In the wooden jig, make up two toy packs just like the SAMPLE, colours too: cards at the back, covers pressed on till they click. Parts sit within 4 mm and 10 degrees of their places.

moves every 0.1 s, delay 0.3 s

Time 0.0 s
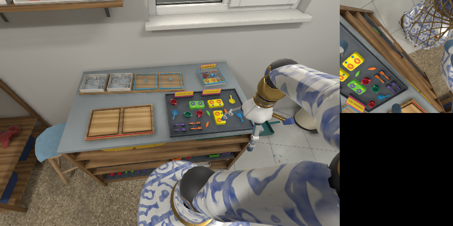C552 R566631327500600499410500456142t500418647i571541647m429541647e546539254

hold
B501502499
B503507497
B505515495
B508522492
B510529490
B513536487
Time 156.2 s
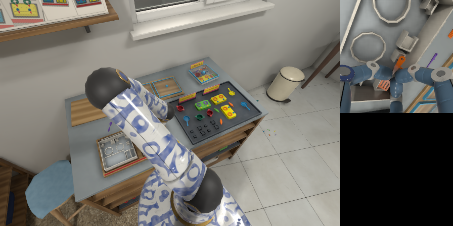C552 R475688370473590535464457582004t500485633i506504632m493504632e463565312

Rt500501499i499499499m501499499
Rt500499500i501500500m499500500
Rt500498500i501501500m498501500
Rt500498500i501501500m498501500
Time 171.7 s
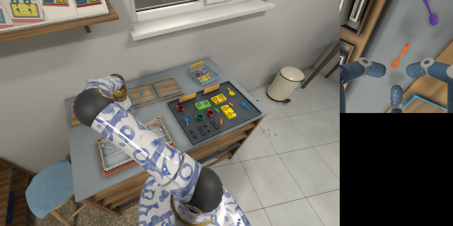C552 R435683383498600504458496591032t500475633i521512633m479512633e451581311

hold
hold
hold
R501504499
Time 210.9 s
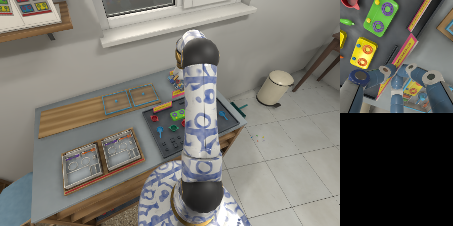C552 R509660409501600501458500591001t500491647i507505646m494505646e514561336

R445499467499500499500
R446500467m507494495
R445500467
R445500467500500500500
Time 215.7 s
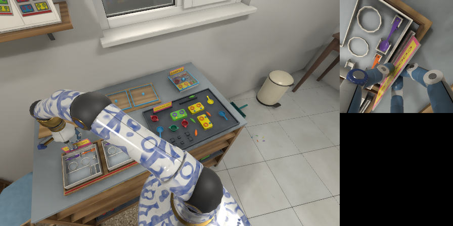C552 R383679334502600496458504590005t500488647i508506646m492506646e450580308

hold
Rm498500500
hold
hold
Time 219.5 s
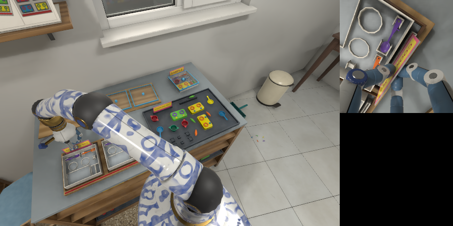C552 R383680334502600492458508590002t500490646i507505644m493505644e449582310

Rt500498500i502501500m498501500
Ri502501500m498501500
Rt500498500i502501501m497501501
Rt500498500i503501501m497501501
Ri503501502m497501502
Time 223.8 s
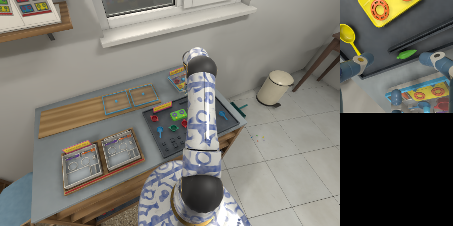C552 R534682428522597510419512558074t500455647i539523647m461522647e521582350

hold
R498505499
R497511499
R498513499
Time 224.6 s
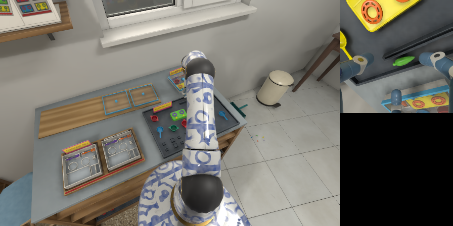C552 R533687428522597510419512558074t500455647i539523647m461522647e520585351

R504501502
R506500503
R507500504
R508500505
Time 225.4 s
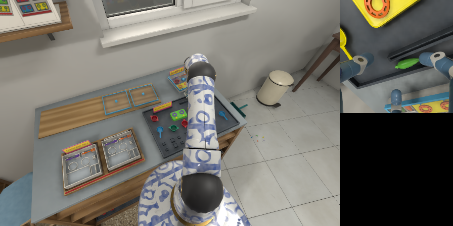C552 R537690430522597510419512558074t500455647i539523647m461522647e522589352

R509500504
R507500504
R505500503
R503500501
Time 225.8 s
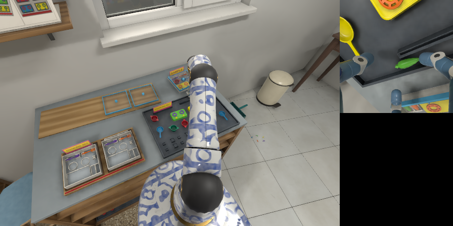C552 R541690432522597510419512558074t500455647i539523647m461522647e524592353

hold
hold
hold
R503499501
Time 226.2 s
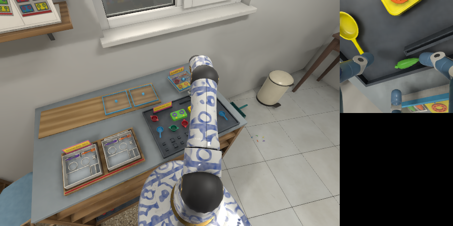C552 R543690433522597510419512558074t500455647i539523647m461522647e525593353

R505499503
R507500504
R509500504
R510500504
R509500504
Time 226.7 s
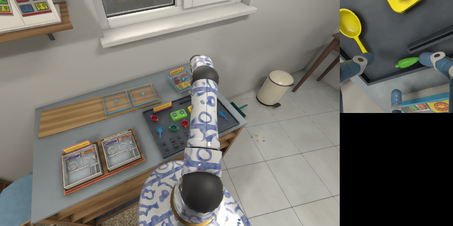C552 R544690434522597510419512558074t500455647i539523647m461522647e526594353

R507500504
R507500503
R507500501
R506500499
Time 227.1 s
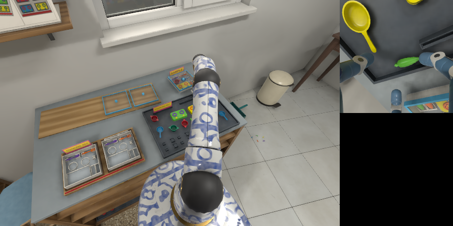C552 R548690436522597510419512558074t500455647i539523647m461522647e528598354

R506499497
R506499496
R505500495
R505500495
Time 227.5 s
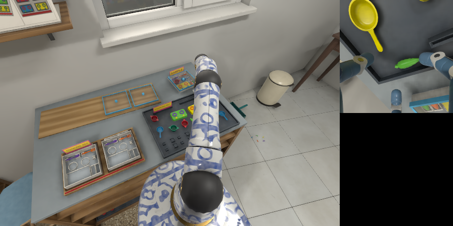C552 R551690436522597510419512558074t500455647i539523647m461522647e529599354

R505500496
R505499497
R503499498
hold
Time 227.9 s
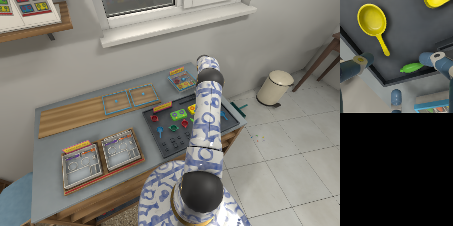C552 R554690434522597510419512558074t500455647i539523647m461522647e531596353

hold
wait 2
R500495500t500503500i498499500m503498500
R499490500500499500500t500505500i496497500m505497500
R499490500499494500500t500505500
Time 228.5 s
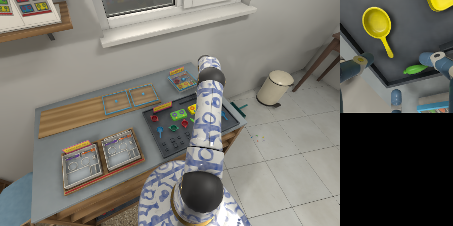C552 R555690433522597510419512558074t500455647i539523647m461522647e531595353

R499493500497488499500t500505500i496497500m505497500
R499495500496486499500t500505500i495498500m505497500
R499496501497485499500t500505500i495498500m505497500
R499497501497485499500t500506500i495498500m505497500
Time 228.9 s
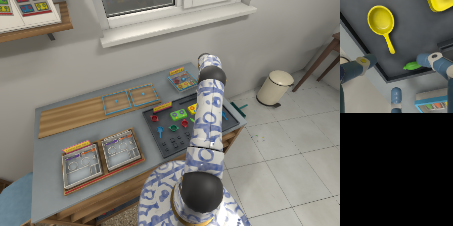C552 R554687433522597511417513555066t500459647i536521647m465520647e532593352

R498498500497485499500t500506500i495497500m505497500
R498499500496485499500t500506500i495497500m505497500
R498498501496485499500t500506500i495497500m505497500
R498499501497485499500t500505500i495497500m505497500
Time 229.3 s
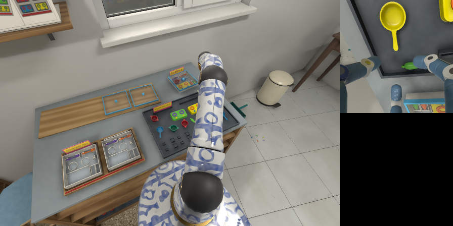C552 R554685434521597510407517532052t500467647i530518647m471517647e533593352

R498500501497485499500t500505500i495497500m505497500
R498500501497485499500t500505500i495497500m505497500
R498500501497485499500t500505500i495497500m505497500
R497500501497485499500t500505500i495497500m505497500
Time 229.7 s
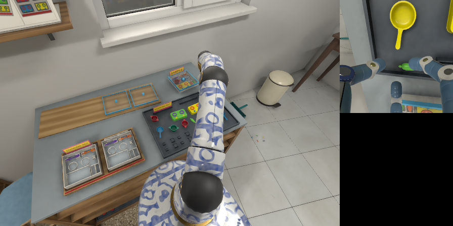C552 R553685434520598509402519509038t500474647i524514647m477513647e533594352

R497500501497484499500t500505500i495497500m505497500
R497501501497484499500t500505500i495497500m506497500
R497501500497485499500t500505500i495497500m506497500
R497501501497485499500t500505500i495497500m506497500
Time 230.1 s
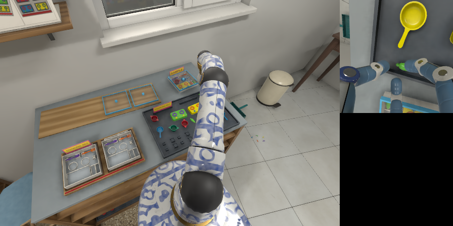C552 R551685434519598509403520485024t500481647i519511647m483510647e534595352

R497500501498486499500t500505500i495497500
R498500501499492499500t500504500i495497500m503498499
Rt500508497i490494495m511494494
Rt500501500i498498500m501499500
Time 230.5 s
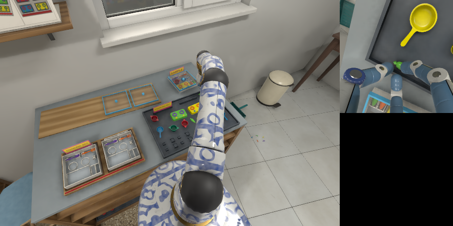C552 R550685435519598509410520462011t500487647i513508647m490506647e534596353

R500500500500500500500m498501501
Rt500497501i503502501m496502501
R500502500
R501505500t500498500
R501508500
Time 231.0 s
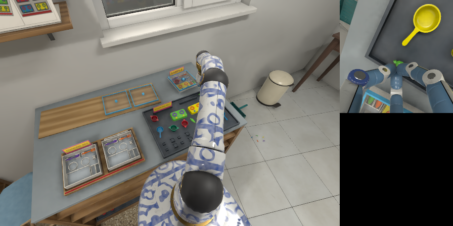C552 R550685435519598509412521458002t500490647i509504647m493504647e534596353

R500509500
R500507500
R500505500
R500503500
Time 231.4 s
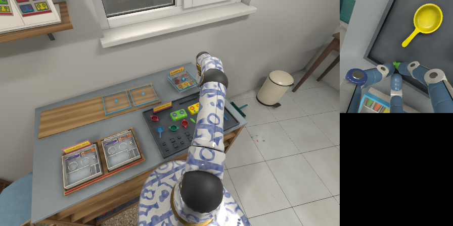C552 R550688435519598509412521458008t500488647i511506647m490506647e534597353

R500502500t500503500i497498500m503498500
R500501500t500506500i495497500m505497500
Ri495497500
Ri498499499m502499499
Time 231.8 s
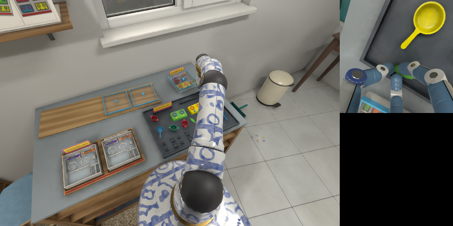C552 R550690435519598509412521458008t500488647i511506647m490506647e534599353

Rt500503497i494497496m506497496
Rt500503497
hold
R500501499
R501501498500498500500m505498498
R502501495500497500500t500503499i495499498
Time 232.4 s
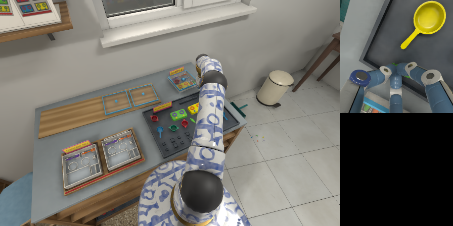C552 R550690435519598509412521458000t500492646i508503647m492503647e534599353

R502501493499496500500
R502501493499494500500
R503501492500493500500
R503501491500494500500
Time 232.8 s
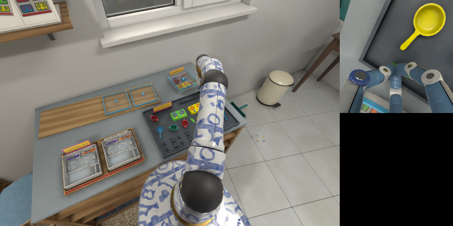C552 R550690434518598510413521456000t500492646i508503646m493503647e535597353

R502501491500494500500
R502501494500495500500
R502501495500496500500
Rt500500499i498500498m502500498
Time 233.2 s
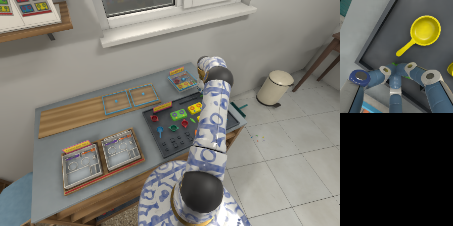C552 R551690431518598511417521449000t500492646i508503647m492503647e537592351

Rt500495500i503502499m498503499
Rt500493500i506504500m494505500
Rt500493501i506504501
Rt500496500
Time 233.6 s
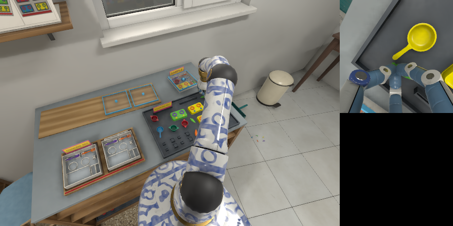C552 R552690429517598512420521444001t500492646i508504646m492503647e539589350

hold
hold
R500499500
R500497500
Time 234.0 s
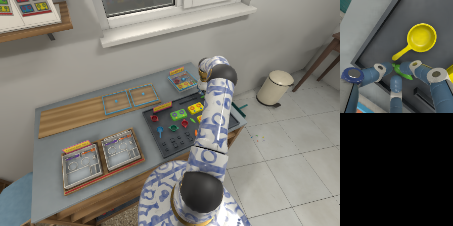C552 R552691429517598512420521444015t500484647i514507647m487507647e539590350

R500494499t500497500i502502500m497502500
R499491498502500496500i503502500
R498488497506500491500
R496490495510500486500e474473495
R496495492512500482500
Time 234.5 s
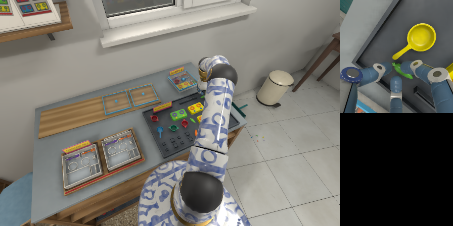C552 R552689428517598512420521444017t500483646i514508647m486508647e539589349

R495498490513500480500
R495499490513500481500
R497498494509500488500
hold
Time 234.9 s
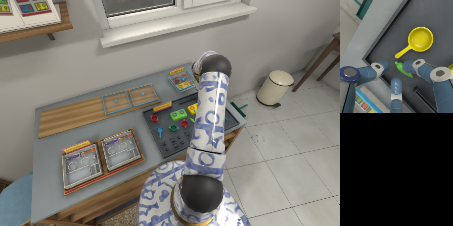C552 R552686427535591525426542448022t500481646i517510647m484510647e528578347

R500500500500501498500
hold
hold
R499505505500506500500
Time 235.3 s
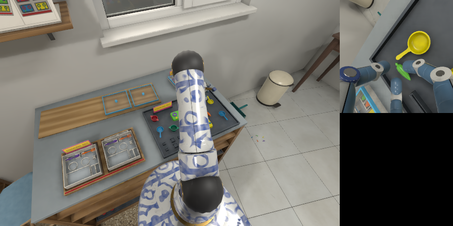C552 R551684424549579536435561455022t500481646i517510647m483510647e509576346

R498511510500511500500
R498516508500508499500
R499516503500504499500t500502500i497498500m503498500
R500511500t500504500i495497500m505497500
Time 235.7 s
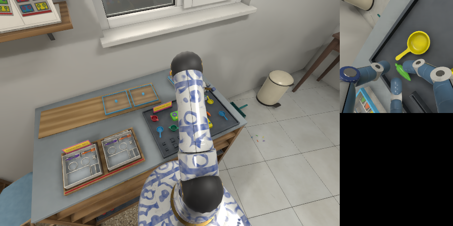C552 R551685425551579534434561457022t500481646i517510647m483510647e509578348

R500505500t500504500
R500501500t500504501i495497500m505497500
Rt500504501i499500500m502499500
Rt500501500i498500499m502499499
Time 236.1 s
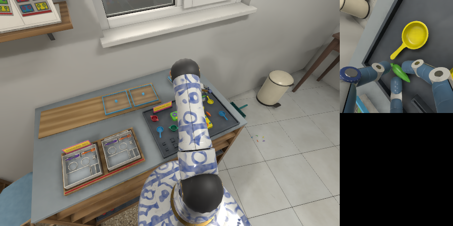C552 R550691427555579529431562463018t500483646i515508647m486508647e509585351

Rt500502498i494498497m506498497
Rt500502497i493497496m507497496
Rt500503498i492497497m507497497
Ri494498498
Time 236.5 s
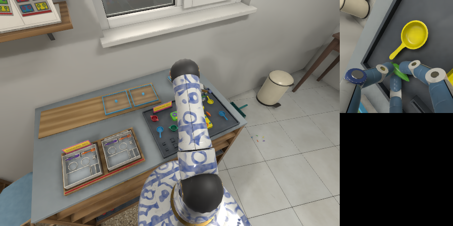C552 R550692427555579529431562462011t500487647i513506647m488506647e508586351

R500493500
R500481500501501501500
R497469496502502502500
R490460491503505503500
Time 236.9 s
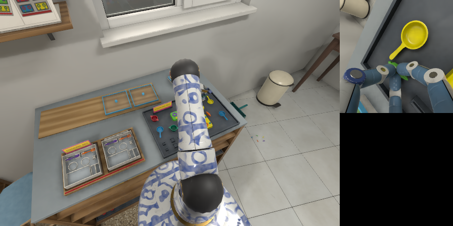C552 R550692427555578529431562462004t500490644i509504645m491503646e508586351

R478465481504507504500
R464480469505509505500
R455492462505510506500
R451498460506511506500
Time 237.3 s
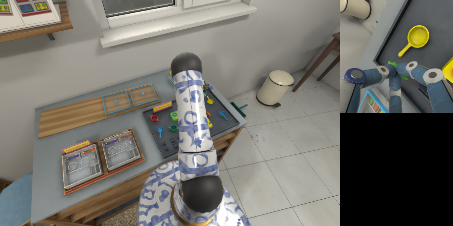C552 R548680425554579530428561467004t500490644i509504646m491503646e508576346

R452500459506512507500
R451501458506513507500
R451501458506514508500
R451500458506514508500
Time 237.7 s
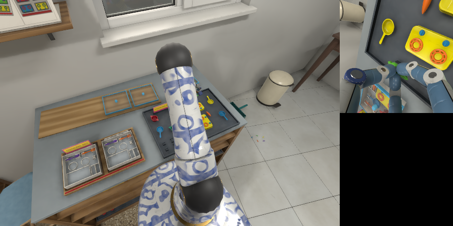C552 R531674411551581530420557483004t500490644i509504646m491503646e497564336

R451500458506514508500
R452501458506515508500
R452501458506516508500
R452500458506516508500
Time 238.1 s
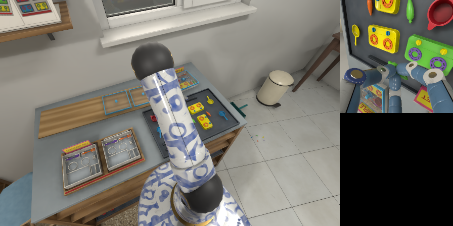C552 R510674393547583529412548505004t500490644i509504646m491503646e485558324

R451500458506516508500
R452500458506516508500
R452500459506516509500
R452500458506516509500
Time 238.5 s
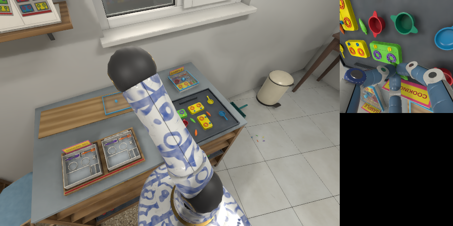C552 R492674377544585528411538526004t500490644i509504646m491503646e477554313

R451501457505515508500
R451500458505515507500
R452500458505515508500
R452500458504515508500
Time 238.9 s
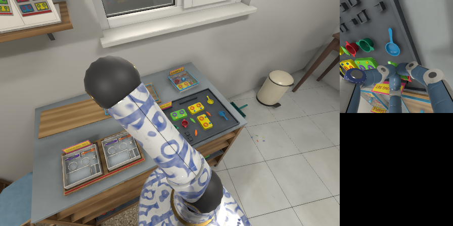C552 R469674357539588527417521552004t500490644i509504646m491503646e470552301

R452500458504514507500
R452500458504514506500
R453500458503513506500
R453500459503512506500
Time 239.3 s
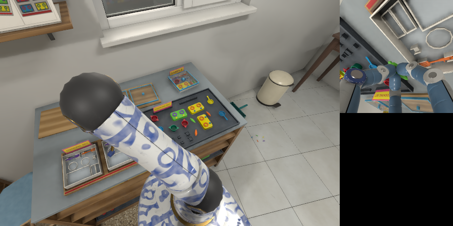C552 R451674342536589527427509568004t500490644i509504646m491503646e464553291

R455501461503511506500
R459502464502510505500
R468506471501508504500
R478513481501505503500
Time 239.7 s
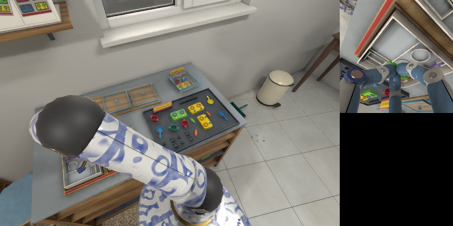C552 R428674321532591525444497583004t500490644i509504646m491503646e457557281

R487514489501503502500
R495508496
hold
hold
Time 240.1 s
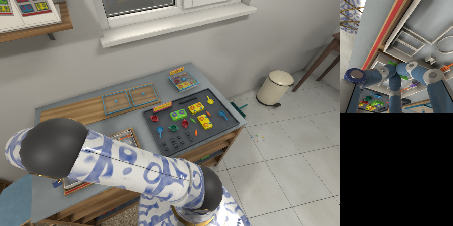C552 R414677309530592524455491589004t500490644i509504646m491503646e451563276

hold
hold
R499507502
R498514503499500500500
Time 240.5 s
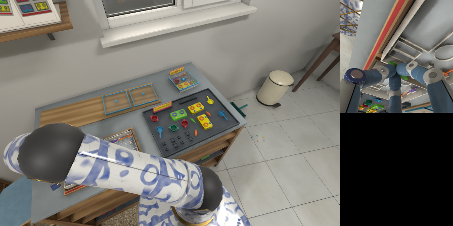C552 R412679308530592525456490589004t500490644i509504646m491503646e450565275

R498515502
R500511500
R501508499
R501506498
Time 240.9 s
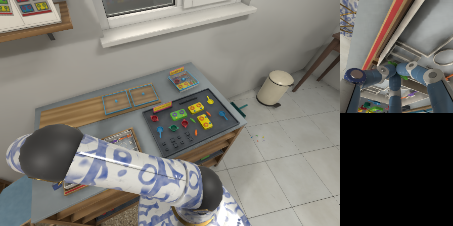C552 R412683309530592524456491589004t500490644i509504646m491503646e448567276

R501503499t500499501i497500499m503501499
Rt500497502i501502500m500503500
R500499500t500495502i503504501m497504501
R499497500i503504501
